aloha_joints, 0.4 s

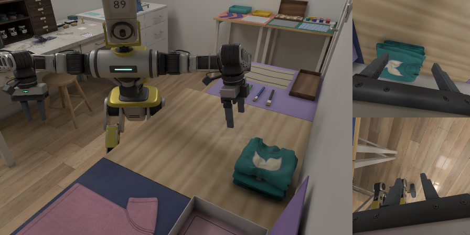R joints 116 74 -92 123 -77 97 -132, 363 -288 132, 17 4 -98, 5 -100 -3, 40. L joints 113 65 -86 89 -93 113 -100, 446 422 188, 11 18 -98, -85 52 0, 95. Torso joints 239. Base. Camera 1152 205 660, -83 2 -56, 2 100 1
[1.971, 1.136, -1.504, 1.556, -1.624, 1.970, -1.750, 0.87, 2.030, 1.286, -1.609, 2.153, -1.347, 1.695, -2.299, 0.37, 0.239, 0.000, 0.000, 0.000]

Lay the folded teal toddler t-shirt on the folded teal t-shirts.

[2.052, 1.188, -1.559, 1.811, -1.596, 1.990, -1.568, 0.87, 2.028, 1.287, -1.610, 2.155, -1.350, 1.692, -2.298, 0.37, 0.240, 0.000, 0.000, 0.000]
